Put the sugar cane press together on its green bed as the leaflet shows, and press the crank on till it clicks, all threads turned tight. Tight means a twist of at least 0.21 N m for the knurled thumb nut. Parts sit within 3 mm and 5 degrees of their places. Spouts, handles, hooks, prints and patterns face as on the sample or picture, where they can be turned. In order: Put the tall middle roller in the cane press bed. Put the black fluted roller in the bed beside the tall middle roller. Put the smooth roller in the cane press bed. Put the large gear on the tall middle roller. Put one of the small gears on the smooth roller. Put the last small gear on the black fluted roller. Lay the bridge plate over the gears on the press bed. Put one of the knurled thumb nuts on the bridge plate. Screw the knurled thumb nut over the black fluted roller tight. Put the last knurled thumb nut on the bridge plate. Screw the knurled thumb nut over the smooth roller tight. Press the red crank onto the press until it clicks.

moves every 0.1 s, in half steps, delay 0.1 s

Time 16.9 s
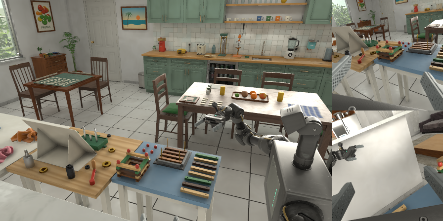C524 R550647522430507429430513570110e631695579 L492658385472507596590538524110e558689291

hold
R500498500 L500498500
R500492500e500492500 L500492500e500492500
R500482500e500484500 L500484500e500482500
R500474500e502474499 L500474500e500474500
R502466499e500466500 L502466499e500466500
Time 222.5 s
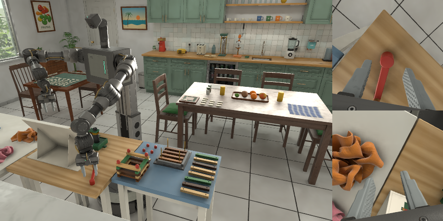C524 R277674641500600500595500530041e242577682 L395705494500600501401500484051e419606543

L499524503
L498550505498500501500
L498566507
R500500500 L501562502
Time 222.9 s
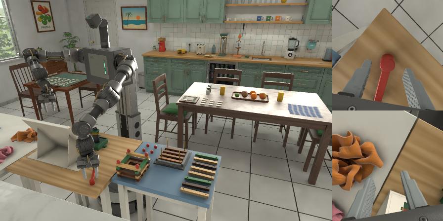C524 R277674641500600500595500530041e242577682 L395713495500600500401500484051e416613546

L500548500
L500530500
L499512498
hold
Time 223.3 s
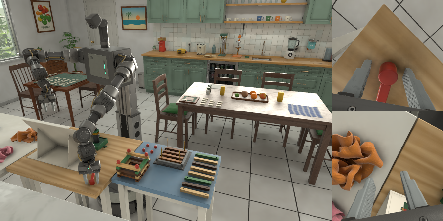C524 R277674641500600500595500530041e242577682 L394720495500600500401500484051e409621551

hold
L500500500499500498460
L500500500499500498460
L500500500500500500460
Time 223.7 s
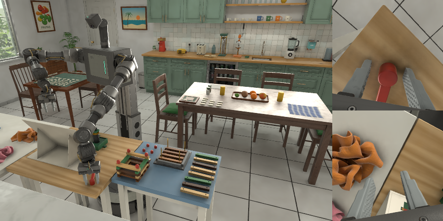C524 R277674641500600500595500530041e242577682 L394720495500600500401500484044e408621551

L500500500500500500460
L501500502500500500471
hold
hold
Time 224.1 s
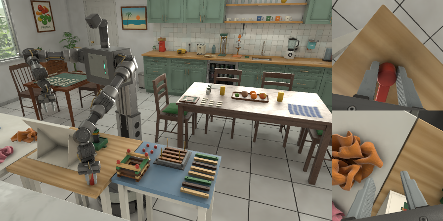C524 R277674641500600500595500530041e242577682 L394720495500600500401500484027e408621551

hold
L500486500
L502472506
L504456520501496502500
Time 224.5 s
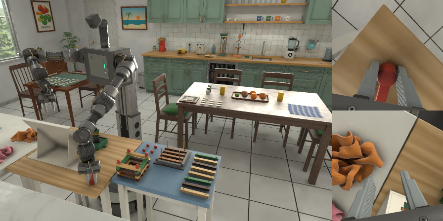C524 R277674641500600500595500530041e242577682 L394718495500600499401500484027e411618549

L506446536503490501500
L507438545503488501500
L510436563503484501500
L511434582500480500500
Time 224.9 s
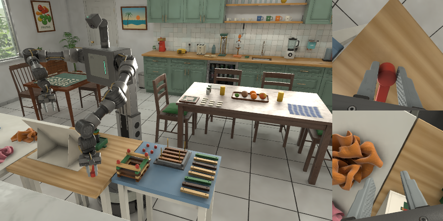C524 R277674641500600500595500530041e242577682 L396707504500600499403500476027e433608542

L511434593502478499500
L512434596503476501500
L515438597504474500500e565470502
L514442600504474500500e549460500
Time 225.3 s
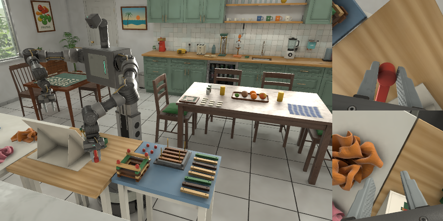C524 R277674641500600500595500530041e242577682 L398694521500600498408499461027e450602542

L508446602504474499500e531446496
L502448604504472499500e515440494
L494452605504472500500e497442493
L487456608504470500500e479448491
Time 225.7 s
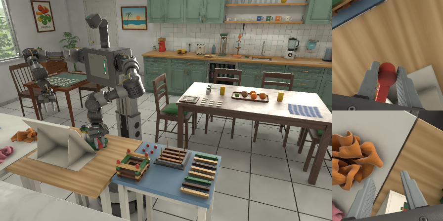C524 R277674641500600500595500530041e242577682 L398684541500600498416498445027e454592541

L479464609504470499500e459456488
L472470608504468499500e437464488
L460478606504468499500e414474489
L449486604504468499500e390474489
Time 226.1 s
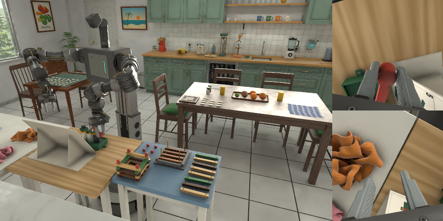C524 R277674641500600500595500530041e242576681 L393677561500600498430499429027e443584539

L440494599502470499500e374484496
L431498592503470501500e371490506
L428506589503470501500
L427508587503470501500
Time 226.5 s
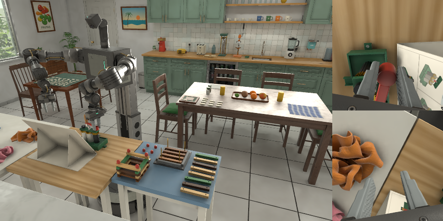C524 R277674641500600500595500530041e242577682 L380677579500600499446499416027e417583540

L427510587501470502500e366508538
L427508582501472502500e369490545
L437506570501476502500e394490546
L451504556503482501500
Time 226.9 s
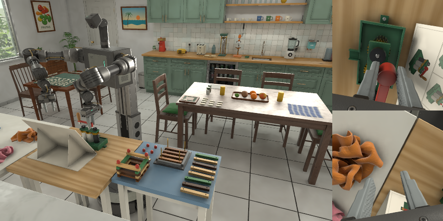C524 R277674641500600500595500530041e242577681 L366679595501600499462499407027e392583549

L474502532503490501500
L492500512501496502500
hold
hold
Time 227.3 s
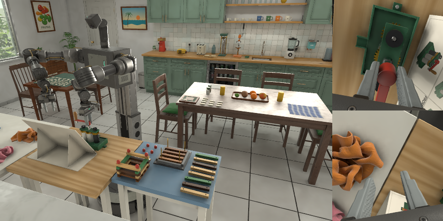C524 R277674641500600500595500530041e242577682 L363680599500600499467500406027e387583552

hold
L496502501501500502500
L496506501503498501500
L500514500
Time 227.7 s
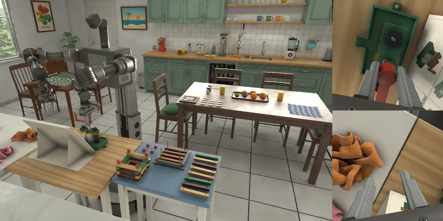C524 R277674641500600500595500530041e242577682 L363681599500600500467500406027e387584551

L502520499
L502522499
L500522500
L500518500
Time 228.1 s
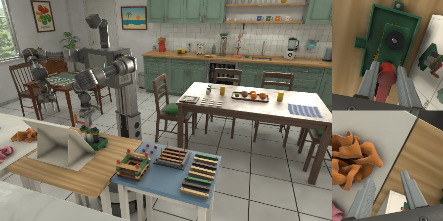C524 R277674641500600500595500530041e242577682 L363685599500600501467501405027e388588551

L500512500
hold
L500502500
hold
hold
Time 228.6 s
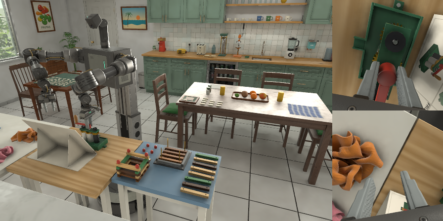C524 R277674641500600500595500530041e242577682 L363686599500600500468500405027e388589551

L500506500
L500508500
L500512500
L500518500
L500520500
L500522500
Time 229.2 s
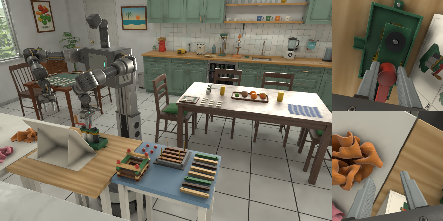C524 R277674641500600500595500530041e242577682 L363686599499600500468500405027e388590551

L499522498
hold
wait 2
L499516498
L499512498
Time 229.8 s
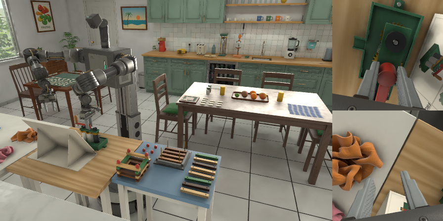C524 R277674641500600500595500530041e242577682 L363687599499600500467500405027e388590551

L499506498
L499500498
L499496498
L502494499
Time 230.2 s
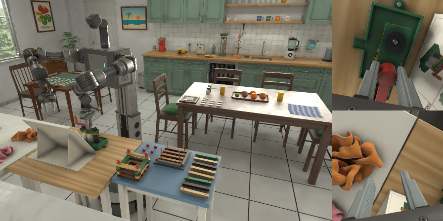C524 R277674641500600500595500530041e242577682 L363687599500600501467501405027e388590551

L502494499
hold
hold
L500496500499500498512
hold
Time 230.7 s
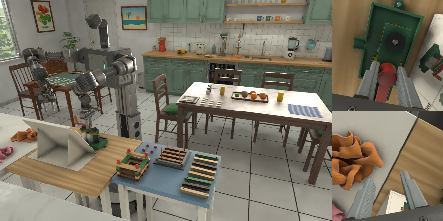C524 R277674641500600500595500530041e242577682 L363687599500600501467501405027e388590551

hold
hold
L501492502
L502480499
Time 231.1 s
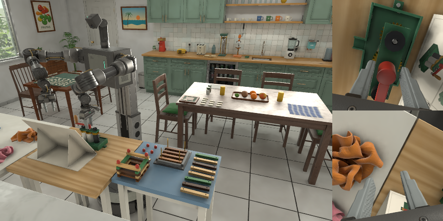C524 R277674641500600500595500530041e242577682 L363686599500600500467501405039e388589551

L500454500500500500521
L500426500e500430500
L500402500e506406498
L502392499e512398502
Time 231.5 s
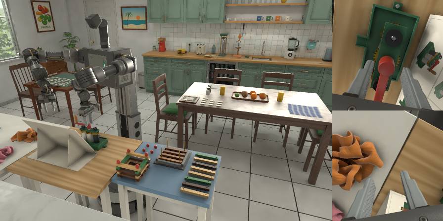C524 R277674641500600500595500530041e242577682 L363675599500600500468500405058e388577551

L503402501500500500500e515408505
L501424502
L500452500
L499476498
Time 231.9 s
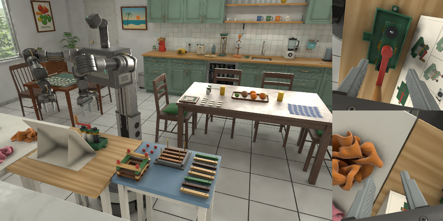C524 R277674641500600500595500530041e242577682 L363658599500600500467500405060e391562552

hold
hold
hold
hold
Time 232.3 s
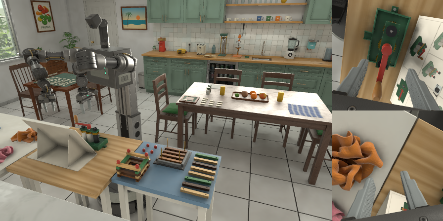C524 R277674641500600500595500530041e242577682 L363656599500600500467500405060e391562552

hold
hold
hold
hold
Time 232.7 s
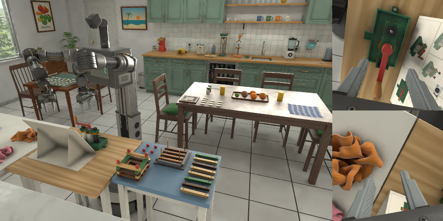C524 R277674641500600500595500530041e242577682 L363656599500600500467500405060e391562552

hold
hold
hold
hold
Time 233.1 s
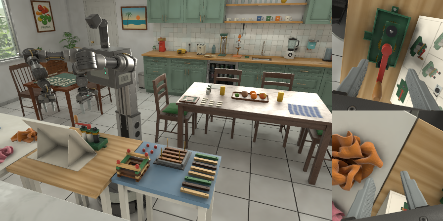C524 R277674641500600500595500530041e242577682 L363656599500600500467500405060e391562552

done
